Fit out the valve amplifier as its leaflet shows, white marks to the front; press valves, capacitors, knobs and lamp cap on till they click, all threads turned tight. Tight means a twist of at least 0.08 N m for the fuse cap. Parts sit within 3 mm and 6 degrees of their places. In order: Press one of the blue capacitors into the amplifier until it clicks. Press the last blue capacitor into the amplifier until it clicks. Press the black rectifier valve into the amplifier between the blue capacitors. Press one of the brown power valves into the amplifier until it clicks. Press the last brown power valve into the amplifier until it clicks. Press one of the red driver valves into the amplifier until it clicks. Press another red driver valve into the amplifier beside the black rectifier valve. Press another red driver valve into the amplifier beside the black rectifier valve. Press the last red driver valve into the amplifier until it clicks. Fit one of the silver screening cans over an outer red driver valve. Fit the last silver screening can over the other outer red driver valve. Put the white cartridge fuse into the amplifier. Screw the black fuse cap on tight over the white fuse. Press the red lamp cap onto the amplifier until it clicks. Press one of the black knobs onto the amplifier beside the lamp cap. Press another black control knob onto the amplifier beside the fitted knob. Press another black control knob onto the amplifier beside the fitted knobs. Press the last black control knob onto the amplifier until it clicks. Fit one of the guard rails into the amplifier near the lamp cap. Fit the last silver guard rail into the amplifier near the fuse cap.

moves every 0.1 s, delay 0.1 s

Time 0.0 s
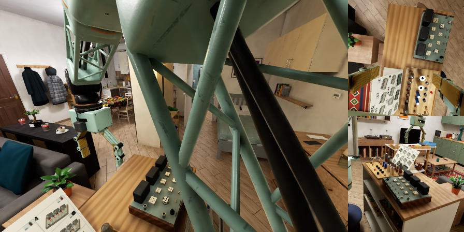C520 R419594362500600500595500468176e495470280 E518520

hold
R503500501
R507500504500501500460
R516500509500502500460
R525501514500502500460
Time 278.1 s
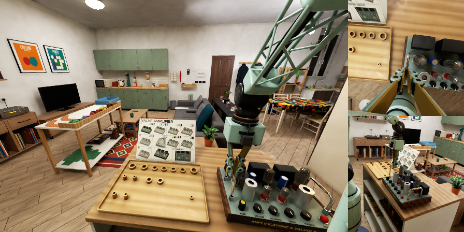C520 R564606357499600500599501483008e547449265 E483520

hold
hold
R501502501
R501504501
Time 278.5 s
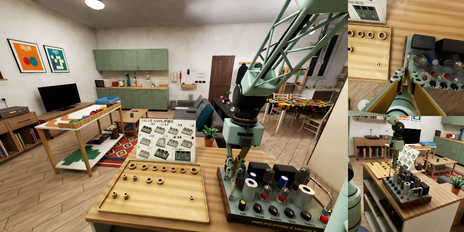C520 R564607357500600500599500483008e547449266 E483520

R500505501
R500504500
R500504500
R500504500
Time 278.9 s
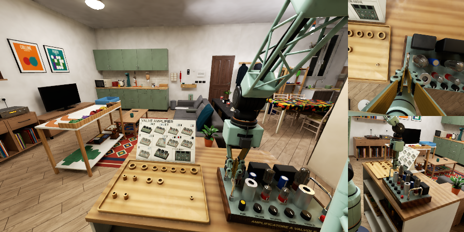C520 R564609357500600500599500483008e547449268 E483520

hold
hold
hold
R500504500
R500508500
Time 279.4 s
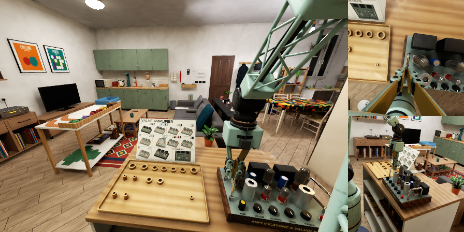C520 R564610357500600500599500483008e547449269 E483520

R500510501
R500508501
R500506501
R500504500
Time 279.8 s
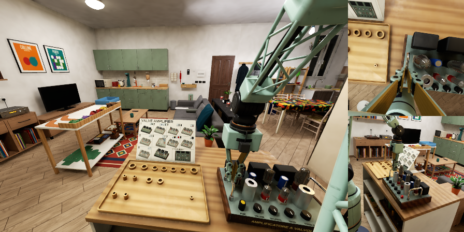C520 R564613357500600500599500483008e548450271 E483520

R500503500
hold
hold
R500500500
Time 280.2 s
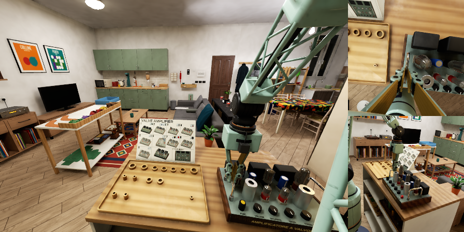C520 R564614357500600500599500483008e548450272 E483520

hold
hold
hold
R500500500500500500516
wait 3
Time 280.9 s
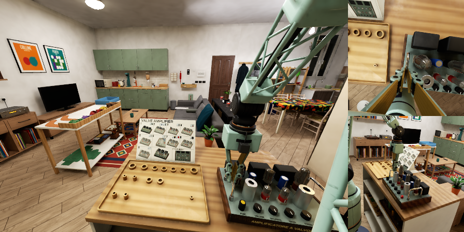C520 R564614357500600500599500483013e548450272 E483520

hold
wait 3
R500496500
R500490501
R500478500
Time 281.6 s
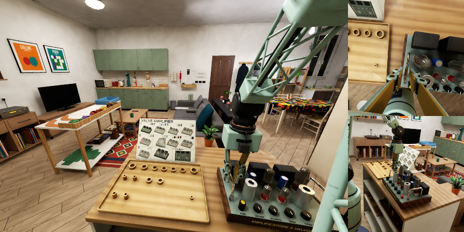C520 R564613357500600500599500483024e548450270 E483520

R500467500
R500455499500500500500
R500448501500500500536
R500444500
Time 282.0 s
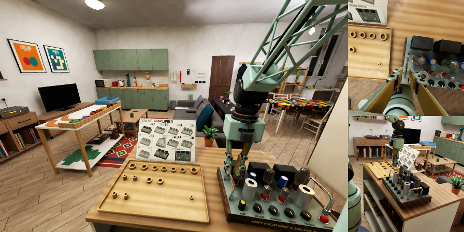C520 R564600357500600501599500483024e546449261 E483520

R500444500
R500451500
R500460501
R500473501
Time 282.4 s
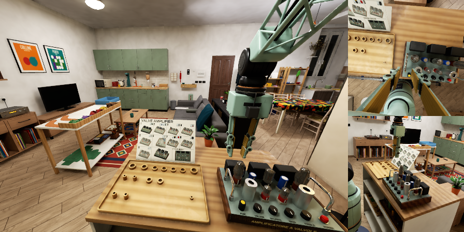C520 R564577357500600501599500483047e543449248 E483520

R500484500
R500493501
hold
hold
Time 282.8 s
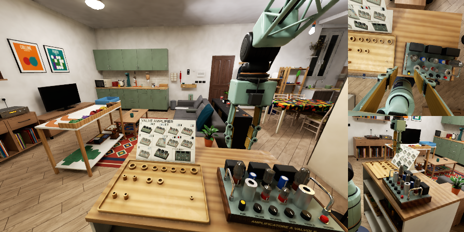C520 R564568357500600501599500483060e543449246 E483520

hold
hold
hold
hold
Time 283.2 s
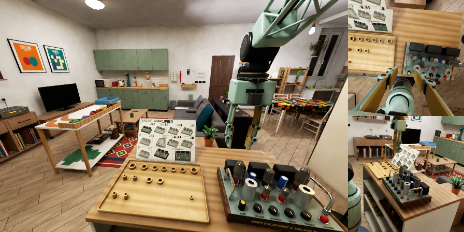C520 R564568357500600500599500483060e543449246 E483520

hold
hold
hold
hold
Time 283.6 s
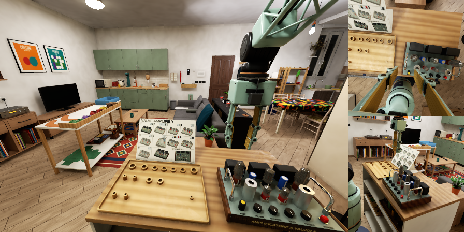C520 R564568357500600500599500483060e543449246 E483520

hold
hold
hold
hold
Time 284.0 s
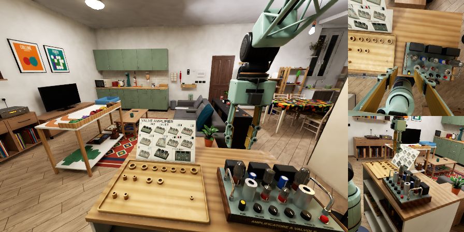C520 R564568357500600500599500483060e543449246 E483520

done
